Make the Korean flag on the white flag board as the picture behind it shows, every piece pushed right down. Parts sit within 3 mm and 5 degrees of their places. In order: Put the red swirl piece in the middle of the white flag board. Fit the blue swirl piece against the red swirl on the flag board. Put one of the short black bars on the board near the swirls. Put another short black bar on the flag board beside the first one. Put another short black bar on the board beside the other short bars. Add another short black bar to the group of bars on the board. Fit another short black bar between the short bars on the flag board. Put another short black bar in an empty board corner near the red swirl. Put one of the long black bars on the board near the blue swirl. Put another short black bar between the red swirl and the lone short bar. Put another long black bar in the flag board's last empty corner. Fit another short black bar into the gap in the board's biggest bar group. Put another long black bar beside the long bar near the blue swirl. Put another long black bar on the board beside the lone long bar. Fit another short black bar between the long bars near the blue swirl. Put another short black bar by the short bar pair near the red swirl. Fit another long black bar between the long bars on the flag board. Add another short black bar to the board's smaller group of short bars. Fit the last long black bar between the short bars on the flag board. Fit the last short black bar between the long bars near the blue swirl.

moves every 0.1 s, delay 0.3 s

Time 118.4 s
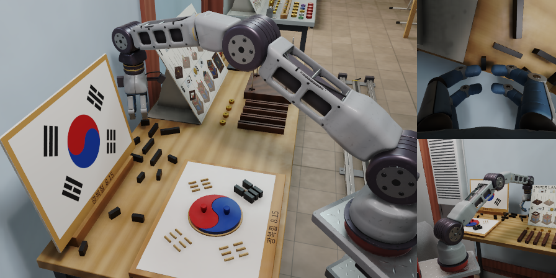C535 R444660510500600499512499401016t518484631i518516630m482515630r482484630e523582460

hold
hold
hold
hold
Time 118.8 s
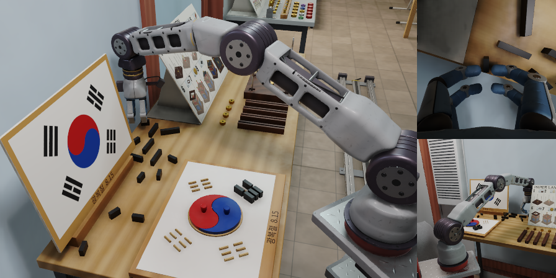C535 R443663511500600500512500401016t518484631i518516630m482515630r482484630e522584461

R500503500500501500500
R500506500500502500500t500502500i500499500m500499500r500501500
R501506500500502500500t500505500i500495500m500495500r500505500
R501505500t500505500
Rt500504500i500495500m500495500r500505500
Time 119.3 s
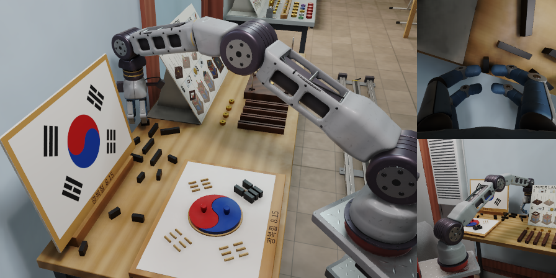C535 R443664511500600500511500401016t518484631i518516630m482515630r482484630e522584461

Rt500503500i500495500m500495500r500505500
Rt500503500i500495500m500495500r500505500
Rt500499500i500499500m500495500r500505500
Ri500500499m500496500r500505500
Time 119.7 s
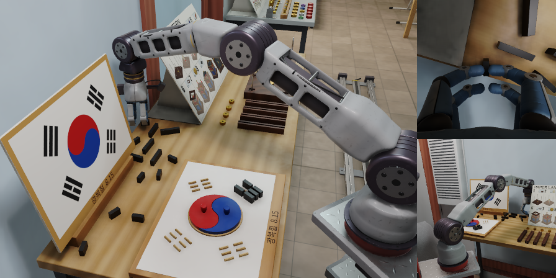C535 R444666511500600500510500401005t518490631i518511630m482510630r482489630e522584461

Rt500502498i500496497m500498498r500502498
Rt500505498i500493497m500496497r500504497
Rt500505498
R500497500i500493497
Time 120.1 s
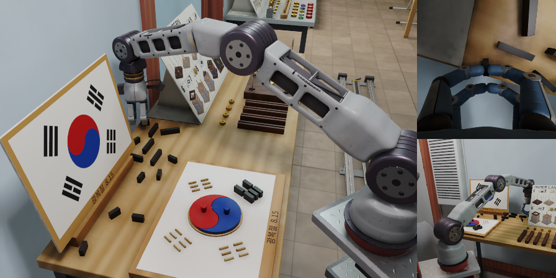C535 R444665511500600500510500401005t518489631i518510631m482506631r482493631e522584461

R500492499m500496498
R504482494
R509474487500499500500
R516473475500498500500
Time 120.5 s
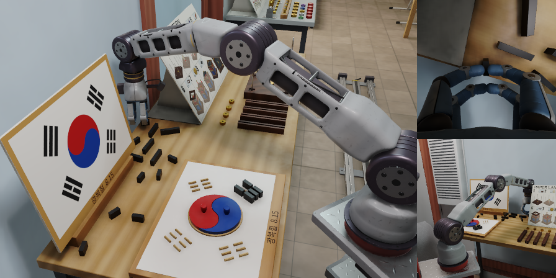C535 R444665511500600500510500401004t518490631i518510631m482506630r482494630e522584461

R522479465500497500500
R526486460500496500500
R527492458499495500500
R527497457499496500500
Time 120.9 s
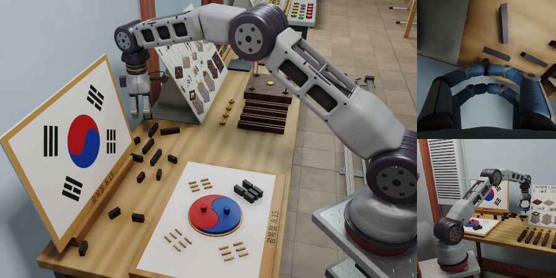C535 R448655503500600500512500401004t518490631i518510631m482506630r482493630e526574457

R528498458500496499500
R528500457500496499500
R527499457500496500500
R527500457499496500500
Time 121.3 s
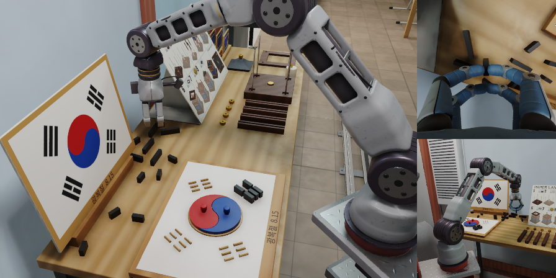C535 R460652485499600500518500402004t518490631i518510631m482506630r482493630e537556445

R528500457499496499500
R528500458500496499500
R527500458500496500500
R527501458499496500500
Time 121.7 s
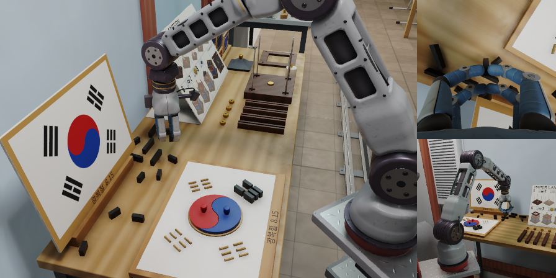C535 R472652467500600500524500403004t518490631i518510631m482506630r482493630e547544435

R526503459499496499500
R524505463500497499500
R520508469500498500500
R514510478
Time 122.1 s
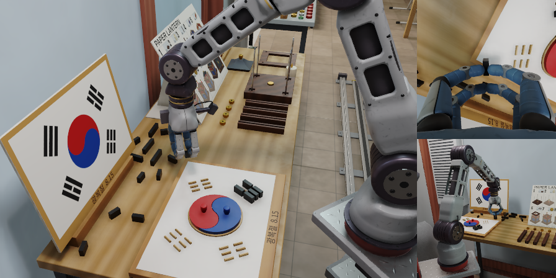C535 R483652448500600500530500405004t518490631i518510631m482506630r482493630e557537426

R508511487
R503508495
R501504499
R500502500
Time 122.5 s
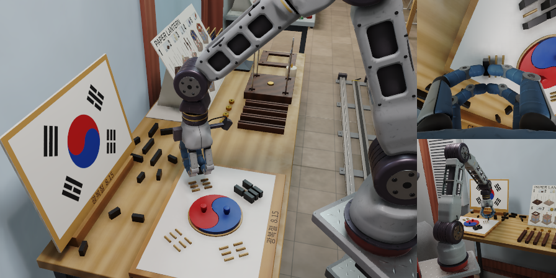C535 R491656437500600501532501405004t518490631i518510631m482506630r482493630e563533420

hold
hold
hold
hold
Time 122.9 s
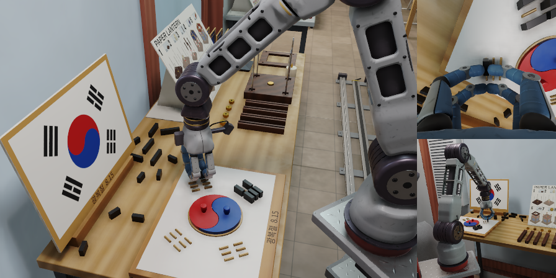C535 R491658436500600500532500405004t518490631i518510631m482506630r482493630e562534420

R500501500
R500503500
R501504500
R501505500
R500505500
R500505500
R500503500
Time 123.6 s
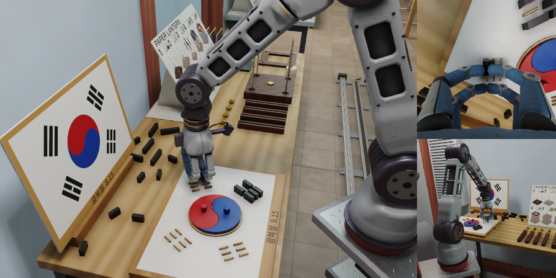C535 R491659436500600500532500405004t518490631i518510631m482506630r482493630e561534420

R500503500
hold
R500500500
hold
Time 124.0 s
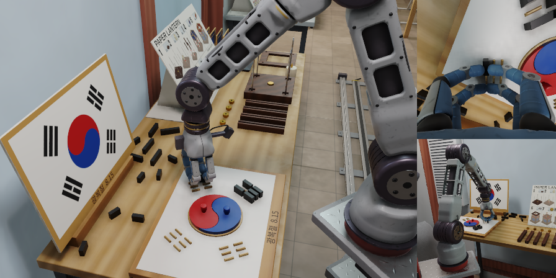C535 R491661436500600500532500405004t518490631i518510631m482506630r482493630e560534420

hold
hold
hold
hold
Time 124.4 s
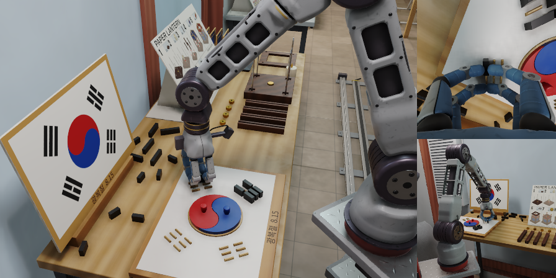C535 R491661436500600500532500405004t518490631i518510631m482506630r482493630e560535420

Rt500503498m500497498
R500499500t500501499i500497498m500499499r500501499
Rt500499500i500501500m500501500r500499500
R500500500
Rt500499500i500502500m500501500r500499500
Rt500497500i500503500m500504500r500496500
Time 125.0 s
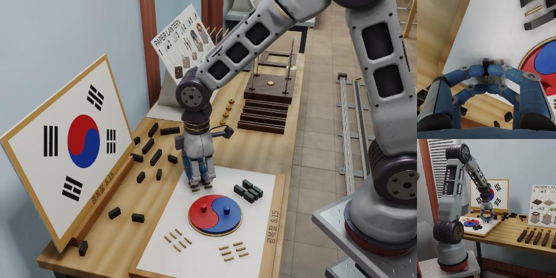C535 R491660436500600500532500405004t518489631i518510631m482506630r482493630e560535420

Rt500494499i500506499m500508500r500493500
Rt500496499r500493500
R500497500m500506501
R499493503i500501500
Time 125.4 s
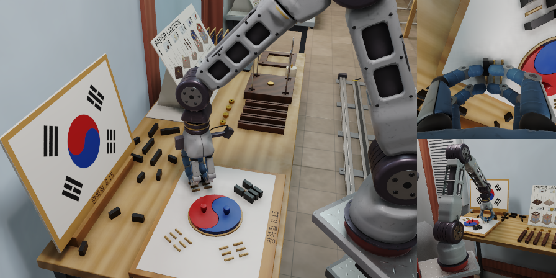C535 R491661436500600500532500405009t518487631i518512631m482509630r482491630e560535420

R495488513
R491486524
R487488535500501500500
R485493542500502500500
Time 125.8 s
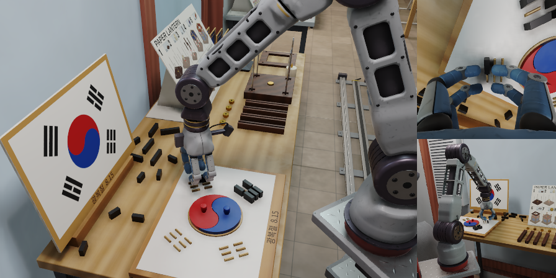C535 R491659437500600500532500405016t518484630i518516630m482516631r482485630e561534420

R484497546500502500500
R483498547500502500500
R483500546
R483500546501502500500
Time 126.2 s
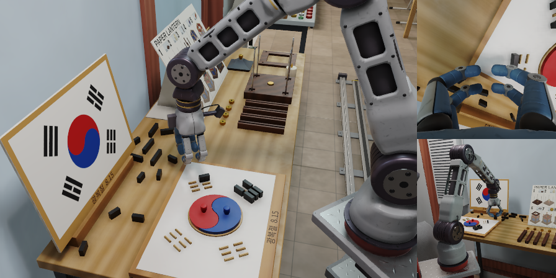C535 R485654453500600500531500405016t518484630i518516630m482516631r482485630e559536425

R484501546501502500500
R484502546
R483504545500501500500
R484506543500502500500
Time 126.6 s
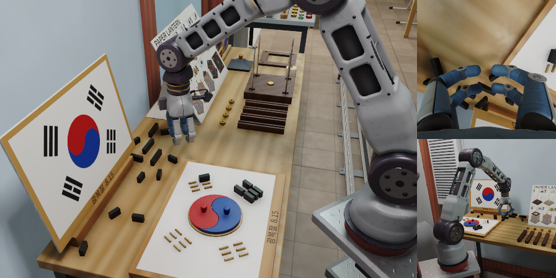C535 R478654473500600500528500404016t518484630i518516630m482516631r482485630e552541435

R486511538
R489514531501501501500
R493515520
R496513510
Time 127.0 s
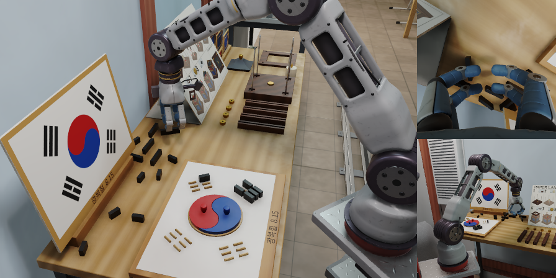C535 R472656491501600499526499403016t518484630i518516630m482516631r482485630e544550446

R498510503
R500505501
R500502500
hold
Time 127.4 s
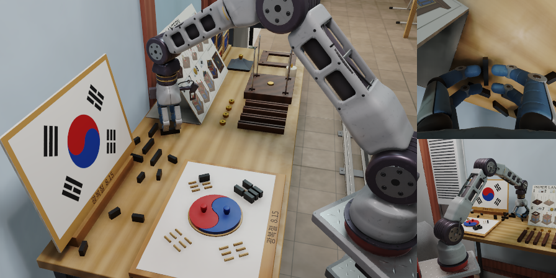C535 R469662499500600500525500403016t518484630i518516630m482516631r482485630e540557452

hold
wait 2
R500503500
R501506499t500502500i500499500m500498499r500501500
R501507499t500506500i500495500m500495499r500504500
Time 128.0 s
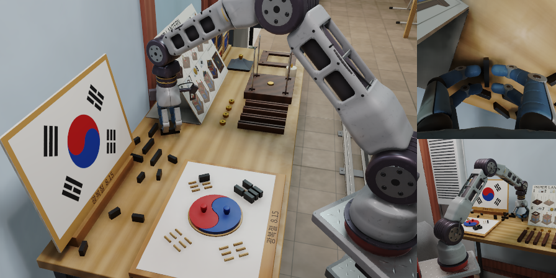C535 R469663499500600500525500403016t518484630i518516630m482516631r482485630e539557452

R500505500m500495500
Ri500495500m500495500r500504500
Rt500503500i500495500m500496500r500504500
R500500500t500503500i500495500m500495500r500504500
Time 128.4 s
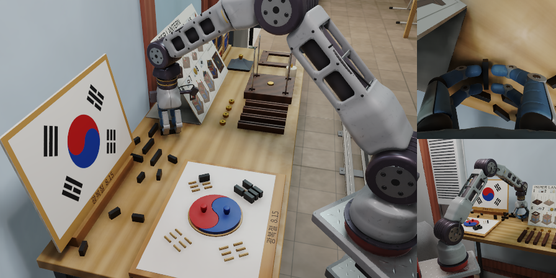C535 R469665499500600500525500403013t518486630i518515630m482514630r482486630e539557452

Rt500498500i500500501m500498500r500504500
Rt500500498i500497498m500497498r500502498
Rt500502497i500495496m500494496r500505496
Rt500503498m500495496
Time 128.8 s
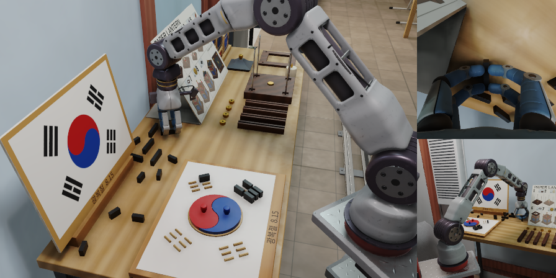C535 R469665499500600500525500403005t518490631i518510631m482510631r482489631e539558453

R500500500m500495497r500505497
R500496500
R500491499
R502480493
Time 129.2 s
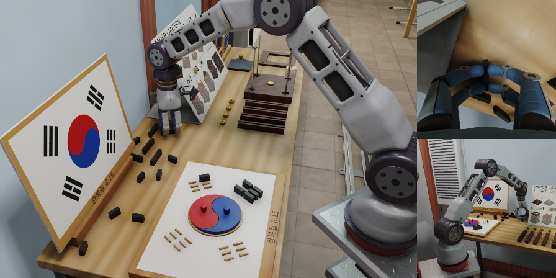C535 R469665499500600500525500403005t518489630i518510631m482510631r482489631e539558453

R506471484
R511470470500499500500
R515477457
R518485450
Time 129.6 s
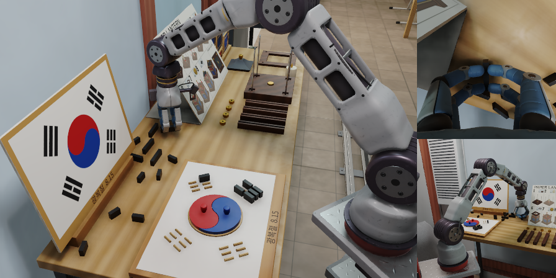C535 R469661498500600500525500403005t518489630i518510631m482510631r482489630e540556451

R519492448500499499500
R519497447
R519499447499499500500
R519499448499499500500
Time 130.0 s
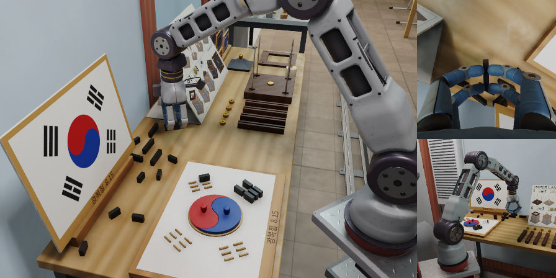C535 R475651481500600500526500404005t518489630i518510631m482510631r482489630e549545440

R519500447
R519500447499499499500
R519500447
R519500447500498500500
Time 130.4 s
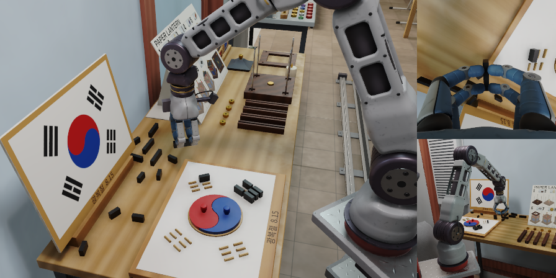C535 R483650459500600500528500404005t518489630i518510631m482510631r482489630e558537428

R519499447
R519499448499499500500
R519500448
R519500447499499499500
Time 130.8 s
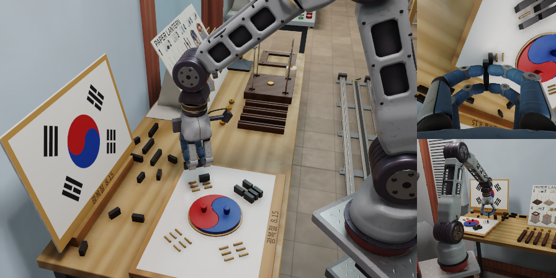C535 R491650436500600501530501404005t518489630i518510631m482510631r482489630e566532419

R519500447
R519502448499499500500
R518504450499499500500
R516507455
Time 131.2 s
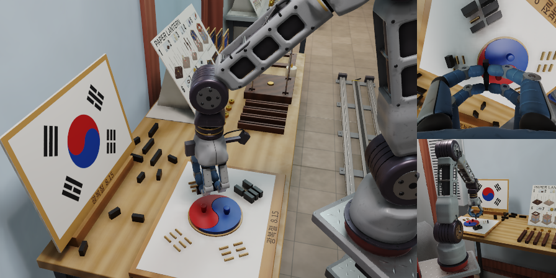C535 R500650413500600500531500405005t518489630i518510631m482510631r482489630e574529411

R513510462
R509513474
R505513485
R502510494
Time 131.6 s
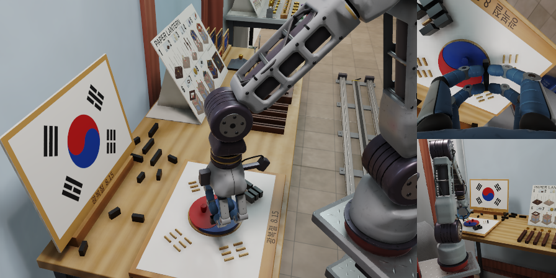C535 R507652391500600500532500405005t518489630i518510631m482510631r482489630e578528406

R500506499
R500502500500499500500
hold
R500500500
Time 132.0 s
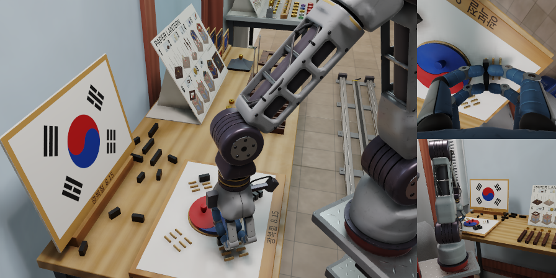C535 R510657384500600500532500405005t518489630i518510631m482510631r482489630e576529403

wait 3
R500501500
R500503500
R500505500
R500506500
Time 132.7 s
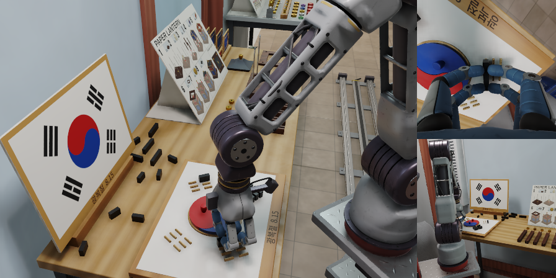C535 R510657384500600500533500405005t518489630i518510631m482510631r482489630e576529403

R500505500
R500504500
R500504500
R500503500
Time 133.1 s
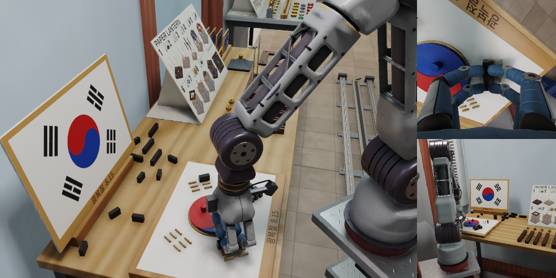C535 R510659384500600500533500405005t518489630i518510631m482510631r482489630e574530402

R500502500
R500500500
hold
hold
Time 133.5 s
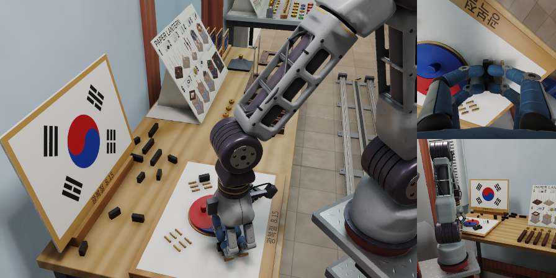C535 R510661384500600500533500405005t518489630i518510631m482510631r482489630e573530402

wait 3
Ri500496498m500496498r500504498
R500499500t500501499i500499499m500499499r500501499
Rt500499500i500501500m500501500r500499500
R500500500
Rt500498500i500502500m500501500r500498500
Rt500496500i500505500m500505500r500496500
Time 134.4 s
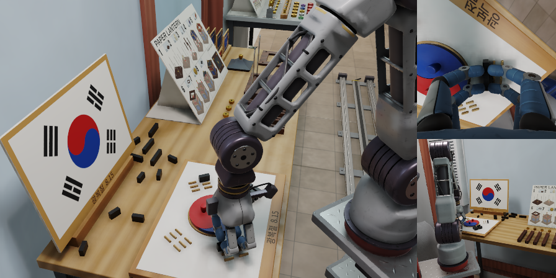C535 R510661384500600500533500405005t518489630i518510630m482510631r482489630e573530402

Ri500505500m500505500r500496500
Rt500497501
R500497500
R497492500m500501500
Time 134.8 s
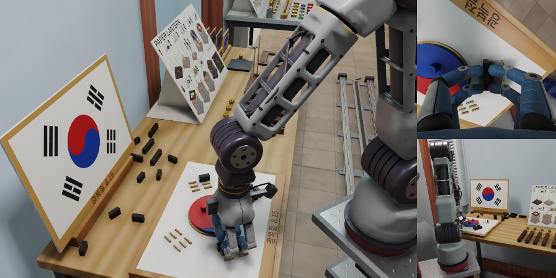C535 R510661384500600500533500405009t518487630i518512630m482511630r482487630e573530402

R485487500500502500500
R472485500500504500500t500499500i500501500m500501500r500499500
R459488500500507500500t500496500i500505500m500505500r500495500
R452493500500510500500t500492500i500508500m500508500r500492500
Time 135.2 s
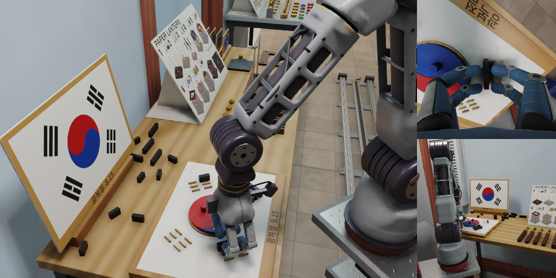C535 R509659384500600500533500405016t518484631i518516631m482515631r482484630e574530402

R448497499500511500500t500491500i500509500m500509500r500491500
R447498499500511500500t500494500
R447500500500512500500
R448501500500512501500
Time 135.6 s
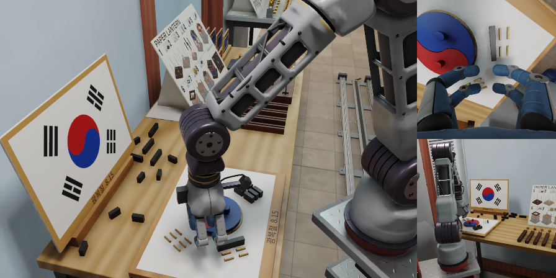C535 R494654384500600500523500403023t518480631i518519631m482519631r482481630e566532401

R448501500500511501500
R448501499500511501500
R448503499500511501500
R450506500500511500500
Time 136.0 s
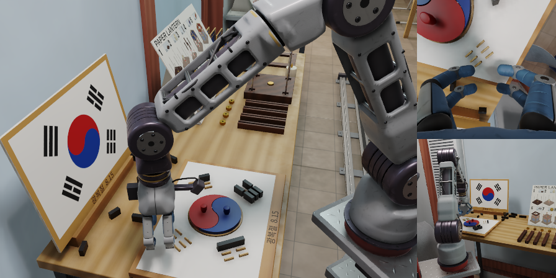C535 R471654384501600500506500400035t518474631i518525631m482525631r482475631e549540400

R456511500500509500500
R464514500500507501500
R477515500
R488515500500501501500
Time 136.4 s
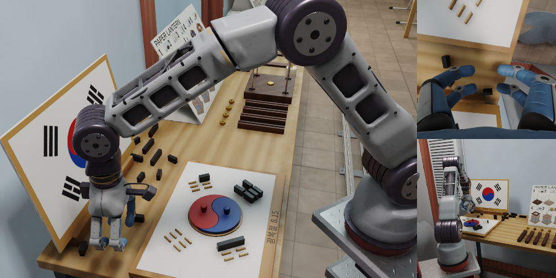C535 R449655383501600500490500401036t518474631i518526631m482526631r482474631e533552398

R495511499
R499506499
hold
hold
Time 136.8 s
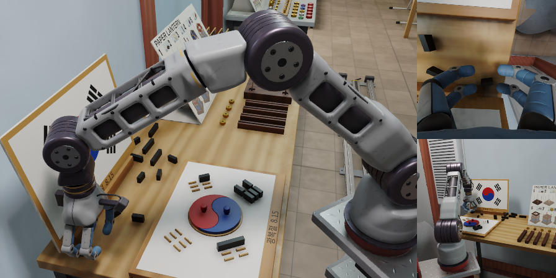C535 R438661384501600500483500401036t518474631i518526631m482526631r482474631e524561397

hold
hold
hold
R500505501
R499509501
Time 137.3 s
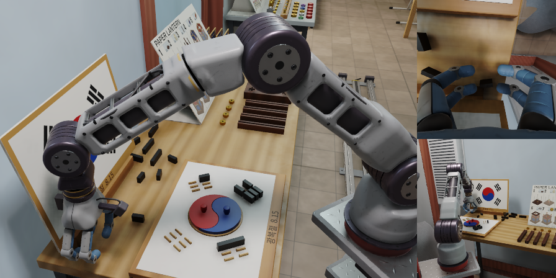C535 R438663383500600500483500401036t518474631i518526631m482526631r482474631e524562397

R498508501
R498504501
hold
R499501500
Rt500504500i500498500m500498500r500502500
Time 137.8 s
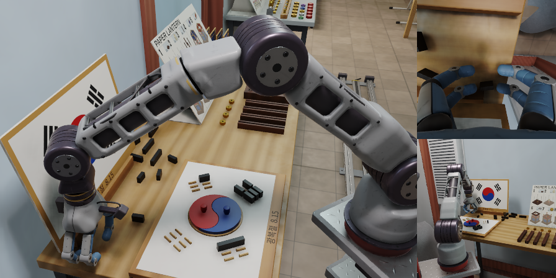C535 R438665384500600500483500401036t518474631i518526631m482526631r482474631e523563397

Rt500507500i500495500m500495500r500505500
hold
Ri500495500m500495500r500505500
Ri500495500m500495500r500505500
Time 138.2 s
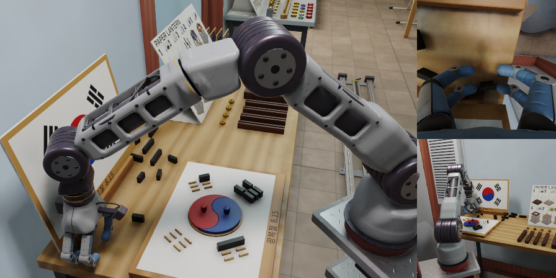C535 R437666384500600500483500401035t518475631i518525631m482525631r482475631e522564397

Rt500501500i500495500m500495500r500505500
Rt500502500m500500499r500499500
Rt500498499i500499499m500498499r500501499
Rt500500499i500497499m500495498r500505498
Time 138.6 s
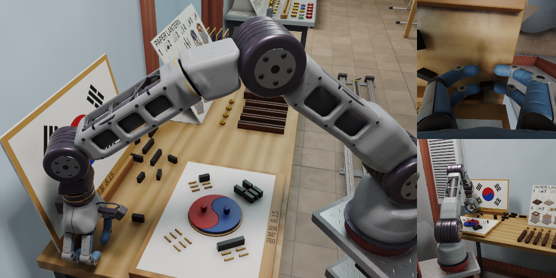C535 R437666384500600500483500401023t518481631i518520631m482520631r482480631e522564397

Rt500501499i500496498m500494498r500507498
Rt500503499i500496498m500493498r500507498
Rt500502499
hold
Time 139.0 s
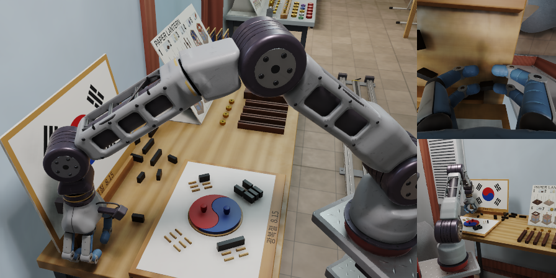C535 R437666384500600500483500401019t518481630i518516630m482519630r482480631e522564397

hold
hold
hold
hold
